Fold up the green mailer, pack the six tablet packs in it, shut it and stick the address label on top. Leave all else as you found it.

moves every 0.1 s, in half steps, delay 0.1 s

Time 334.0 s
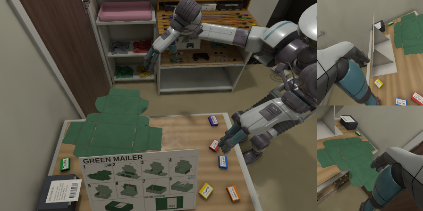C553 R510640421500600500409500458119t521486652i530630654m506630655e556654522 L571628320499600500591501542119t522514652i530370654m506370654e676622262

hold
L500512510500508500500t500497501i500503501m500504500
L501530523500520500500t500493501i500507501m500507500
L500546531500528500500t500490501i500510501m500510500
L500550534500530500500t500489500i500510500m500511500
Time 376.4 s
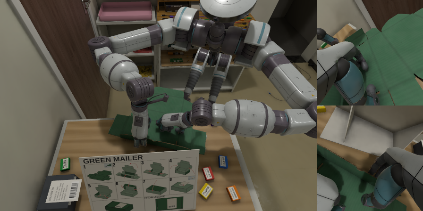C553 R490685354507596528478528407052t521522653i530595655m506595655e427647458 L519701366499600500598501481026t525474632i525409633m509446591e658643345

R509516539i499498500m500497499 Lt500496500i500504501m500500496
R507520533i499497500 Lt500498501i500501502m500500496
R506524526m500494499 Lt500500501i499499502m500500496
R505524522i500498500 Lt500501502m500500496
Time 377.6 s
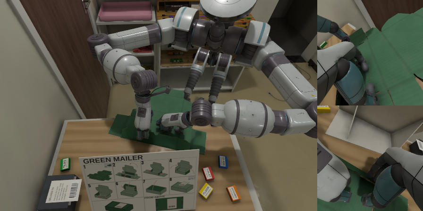C553 R491685358504599515477515404046t521522653i530590654m506587653e425648465 L519701366500600500598500480022t524471631i526413632m509446589e658643345

R473468470480488504500m500499500 Li499496503
R463454489477480503500m500502500
R469462500484484503500m499503501 Lm500500501
R484484500493492501500m500506501
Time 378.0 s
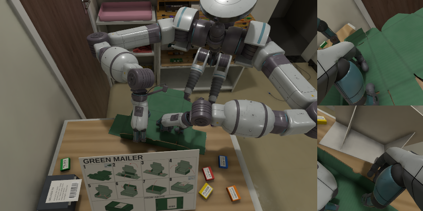C553 R486678353500600501486501401047t522523653i530593655m506586653e423646471 L519701366500600500598500480022t524472631i526413632m508446590e658643345

Rm500506501
hold
hold
hold
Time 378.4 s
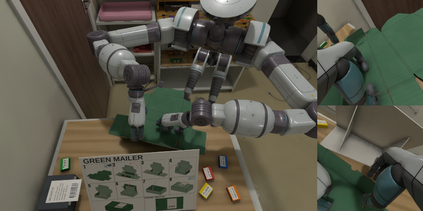C553 R485677353500600500487500401050t522523653i530593655m506593654e423647471 L519701366500600500598500480022t524472631i526413632m508446591e658643345

Rt500499500i499502500
Rt500492501i498511502m500490496
Rt500479501i495524501m501473476
Rt500471499i493526499m502464453
Rt500473497i494523496m502475448
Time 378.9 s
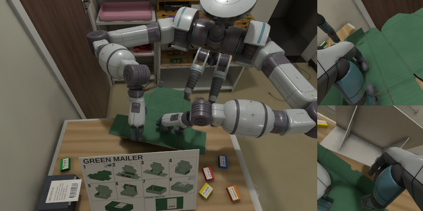C553 R485677353500600500487500401062t521508655i527611656m507571638e423647471 L519701366500600500598500480022t524472631i526413632m508446591e658643345

Rt500483497i496514497m501491467
hold
Rm500500496
hold
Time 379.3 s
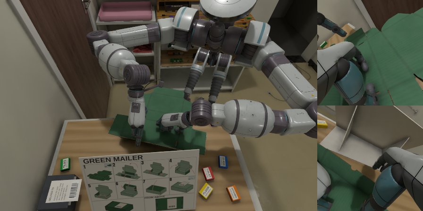C553 R485677353500600500487500401085t521486652i521630653m508555594e423647471 L519701366500600500598500480022t524472631i526413632m508446591e658643345

hold
R490496498493486495500t500509502i500490502
R482490500488472492500t500512502i500487502
R471486503484466490500t500514501i500486501
R473486502484464487500t500512500i500489500
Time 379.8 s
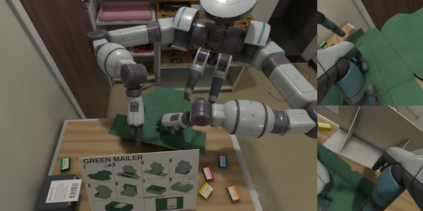C553 R483675353503600495499495400070t521496653i521618655m508555593e421648478 L519701366500600500598500480022t524472631i526413632m508446591e658643345

R473488499484464487500t500510500i500490500
R473490496484464487500t500510500i500490498e493510545
R472494492484464487500t500509497i500490492
R473500486484464487500t501510490i502490487
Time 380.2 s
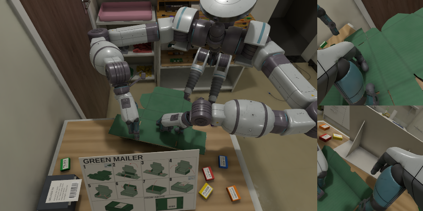C553 R479672353513598486523484404049t521510653i522604653m508555593e420651487 L519701366500600500598500480022t524472631i526413632m508446591e658643345

R479508481484464487500t502510484i503491484
R481512477483464488500t502509483i501496492
R485516476485464489500t501505490i501496495
R485516476485464489500t500503495
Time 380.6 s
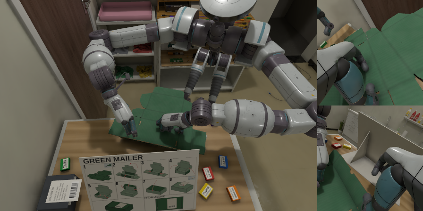C553 R475673349524595480544471415031t524523636i524593638m508555593e420657486 L519701366500600500598500480022t524472631i526413632m508446591e658643345

R487516475485464489500
R485516476485464489500t501501499i500500499
R487518475485464489500t500501500e517542455
R486516473485464489500e519536451
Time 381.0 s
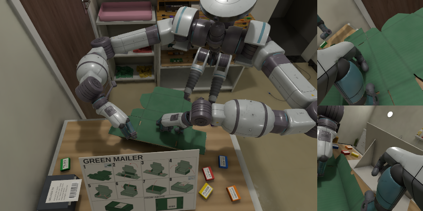C553 R473675345537590478561459432027t524525633i525591635m508555593e423666478 L519701366500600500598500480022t524472631i526413632m508446591e658643345

R486518473484464490500
R487516475484464490500
R487518475485464489500
R487518475487464490500
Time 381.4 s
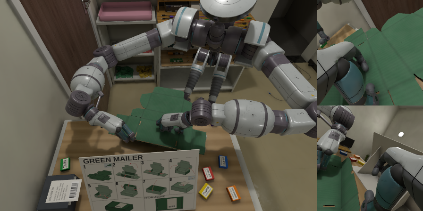C553 R471678340549585478572447455027t524526633i525591635m508555593e428673466 L519701366500600500598500480022t524472631i526413632m508446591e658643345

R486516473487464490500
R488516473488466492500
R493510482493478495500
R498506491e508492478
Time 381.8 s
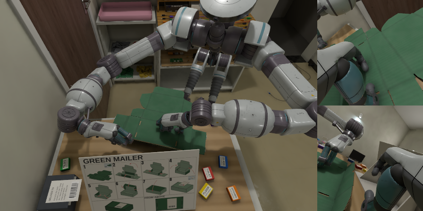C553 R469680336560578483575438478027t524526633i525591635m508555593e435676452 L519701366500600500598500480022t524472631i526413632m508446591e658643345

hold
R497502500501500502500
R499502498500500500500
hold
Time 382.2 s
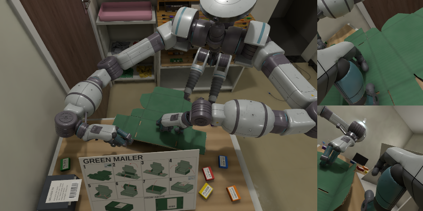C553 R469680336560579484576438479027t524526633i525591635m508555593e435675452 L519701366500600500598501480022t524472631i526413632m508446591e658643345

R499514498
R500532503
R499548506
R499554508
R497542515
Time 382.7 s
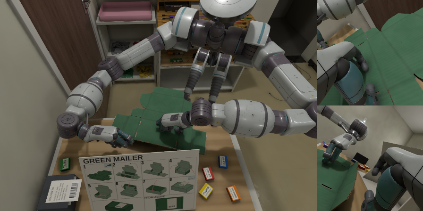C553 R469686337560579484576438479027t524526633i525591635m508555593e435679454 L519701366500600500598500480022t524472631i526413632m508446591e658643345

R491524530e486506537
R490506544
R494502549
R507504549
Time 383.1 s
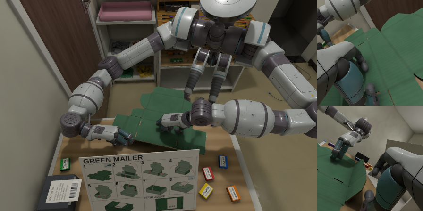C553 R468690344559579483576438479027t524526633i525591635m508555593e432681463 L519701366500600500598500480022t524472631i526413632m508446591e658643345

R514502545
R523504543
R531502537t501499500e486500543
R538504531
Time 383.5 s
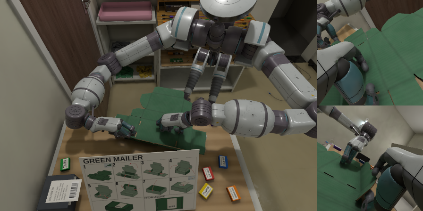C553 R471690353559579483576439479027t523526633i525591635m508555593e429682472 L519701366500600500598501480022t524472631i526413632m508446591e658643345

R542502523
R546502512
R548504502
R548504492
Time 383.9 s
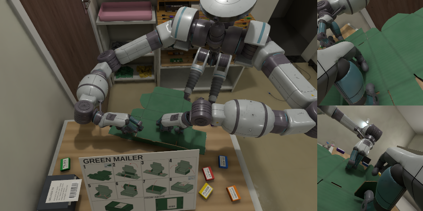C553 R480690357559579483576439479028t524525633i525591635m508555592e428683476 L519701366500600500598500480022t524472631i526413632m508446591e658643345

R546504483t500501500
R541502474m501499500e508502475
R537502467
R530502457
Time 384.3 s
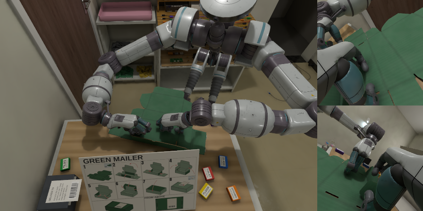C553 R489690354559579484576438479027t524525633i525591635m509554593e430684472 L519701366500600500598500480022t524472631i526413632m508446591e658643345

R522504451
R510494468
R497476505m499501500
R484460534e480478532
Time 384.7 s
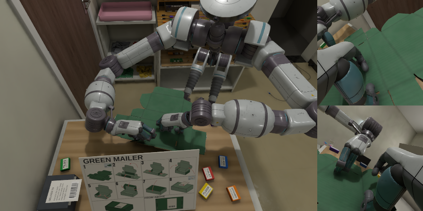C553 R493689347560579484576438479027t525525633i525591635m509554593e432684466 L519701366500600500598501480022t524472631i526413632m508446591e658643345

R476452540t499500500e476472538
R475450536
R474450532
R464466545501498502500
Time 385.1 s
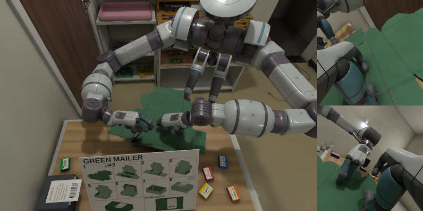C553 R488678356559579483576438479027t524526633i525591635m508555593e428679473 L519701366500600500598501480022t524472631i526413632m508446591e658643345

R455492571503498503500e476480569
R447514593502498506500e474480594
R445524603502498506500e476478603
R448530600502496506500e482476598
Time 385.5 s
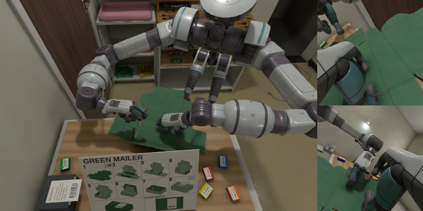C553 R480678370557581484578441479027t524526633i525591635m508555593e423675490 L519701366500600500598500480022t524472631i526413632m508446591e658643345

R453546593504496507500
R465566583504496507500
R480588571505496506500
R491582546504496505500
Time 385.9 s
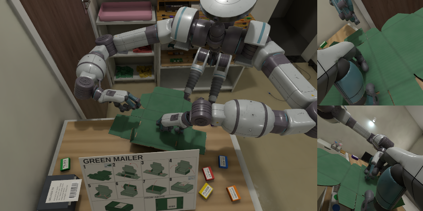C553 R472688389553584486581445480027t524526633i525591635m508555593e421672508 L519701366499600500598501480022t524472631i526413632m508446591e658643345

R497548521
hold
hold
hold
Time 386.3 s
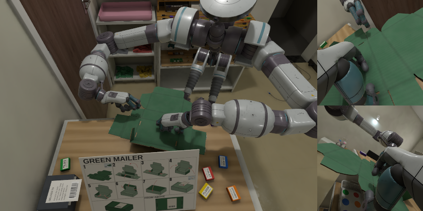C553 R471696393552585487582447481027t524526633i525591635m508555593e422673511 L519701366500600500598501480022t524472631i526413632m508446591e658643345

R500518497
R502532496500500497500e501504502
R503542497
R503538497
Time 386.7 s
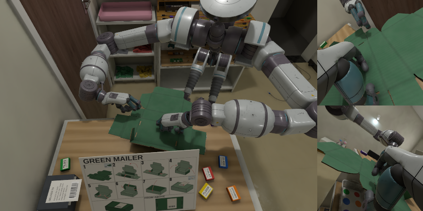C553 R472700393553584488582446481027t524526633i525591635m508555593e422673511 L519701366500600500598500480022t524472631i526413632m508446591e658643345

R516526494
R528510490
R535502489
R534500490
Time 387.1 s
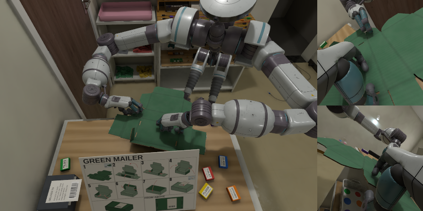C553 R475704392553584488582446481027t524526633i525591635m508555593e422676510 L519701366500600500598500480022t524472631i526413632m508446591e658643345

R523494494500500503500
R511486494501500504500
R501476494501500504500
R499470493
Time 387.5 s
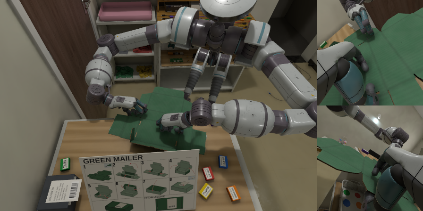C553 R480702391551585488583448480027t524525633i525591635m508555593e422675508 L519701366500600500598500480022t524472631i526413632m508446591e658643345

R501466492e496486493
R507464489
R513464487
R520468489
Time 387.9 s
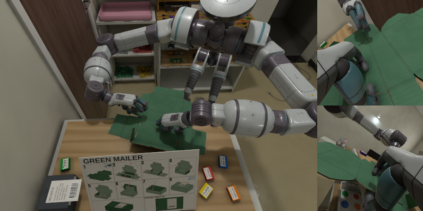C553 R480695390550586488583448480027t524525633i525591635m508555593e422673507 L519701366500600500598500480022t524472631i526413632m508446591e658643345

R527470488
R532476489
R537484488
R537490488
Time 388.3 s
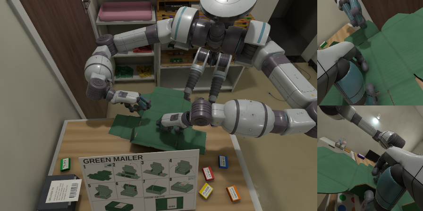C553 R486689388550586488583448480027t524525633i525591635m508555593e422674503 L519701366500600500598500480022t524472631i526413632m508446591e658643345

R540498488e500502484
R542506488
R540514488t501500499
R536520491
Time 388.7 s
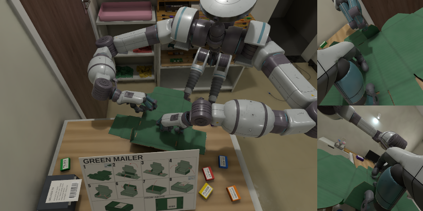C553 R494688386550586488583448480027t524525633i525591635m508555593e422675500 L519701366500600500598500480022t524472631i526413632m508446591e658643345

R528526490
R523528494500500500500
R516526494t500500501
R507518496
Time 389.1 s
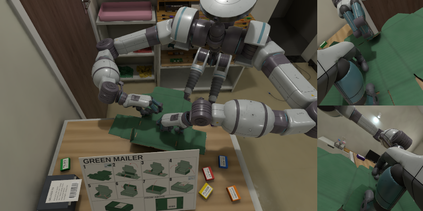C553 R500693385550586488583448480027t525525632i525591635m508555593e423678498 L519701366500600500598500480022t524472631i526413632m508446591e658643345

R483496501t499500501
R458474506e493478516
R442458509
R441452507
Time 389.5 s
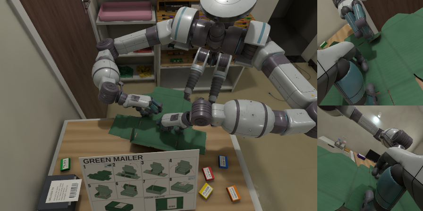C553 R494689386550586488583448480027t524525634i525591635m508555593e422675501 L519701366500600500598500480022t524472631i526413632m508446591e658643345

R441454504
R440456500501500502500
R429474486503500510500
R416494468505500519500e496480464
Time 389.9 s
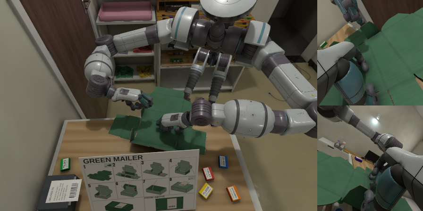C553 R484681387549586488584449480027t524525634i525591635m508555593e421671501 L519701366500600500598500480022t524472631i526413632m508446591e658643345

R409510456506500523500e499482449
R408510454508500525500e501482445
R408510457508500525500e503484443
R409512456507500528500e503482443
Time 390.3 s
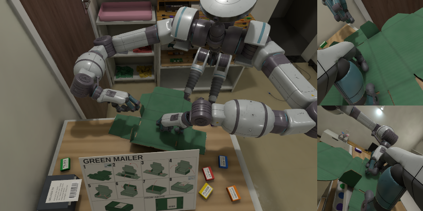C553 R465682380536593491590463478027t524525634i525591635m508555593e421668491 L519701366500600500598500480022t524472631i526413632m508446591e658643345

R416528458507500528500e504484445
R426548460507500528500
R447576471506500526500
R469588479506500526500
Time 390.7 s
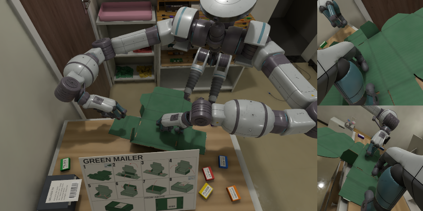C553 R449688372521598496595479477027t524525634i525591635m508555593e422667482 L519701366500600500598500480022t524472631i526413632m508446591e658643345

R487566487502500519500
hold
hold
R499502498
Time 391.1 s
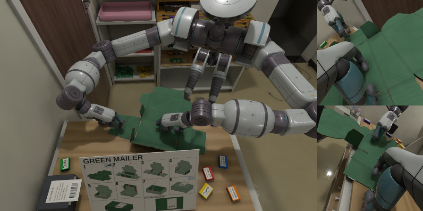C553 R446698371511599497597489477027t524525634i525591635m508555593e423668481 L519701366500600500598500480022t524472631i526413632m508446591e658643345

hold
R499508498
R502514499
R503520500
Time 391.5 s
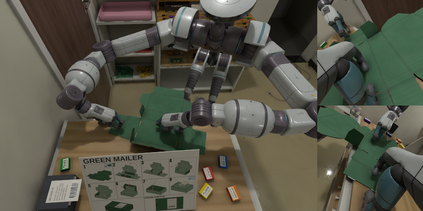C553 R446699371510599497597489477027t524525634i525591635m508555593e423669481 L519701366500600500598500480022t524472631i526413632m508446591e658643345

R503522500
R502518499
R502516499
hold
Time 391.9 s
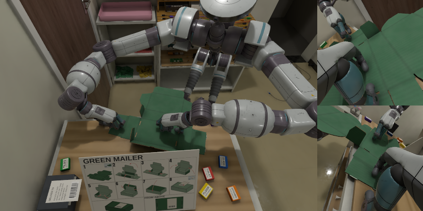C553 R446701371510599497597490477027t523526633i525591635m508555593e423669482 L519701366500600500598501480022t524472631i526413632m508446591e658643345

Rt501499501
hold
R503514497t502499501e498498501
R512514495
R521516493t502499502
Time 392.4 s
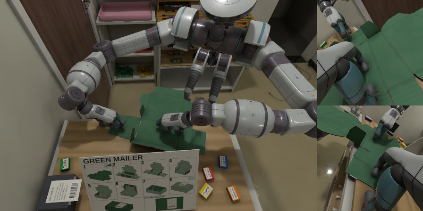C553 R446701371509600497597490477027t523526632i525591635m508555593e423668482 L519701366500600500598500480022t524472631i526413632m508446591e658643345

R526516491
R526518491
hold
R512518495
